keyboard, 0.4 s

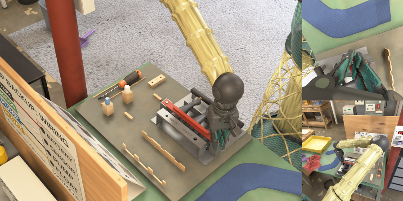R 221 1011 806, 1 100 1, -99 1 -13, 9. Camera 1108, 1 72 70, 100 -1 0

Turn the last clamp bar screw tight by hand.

> a6 w1 e33 x9
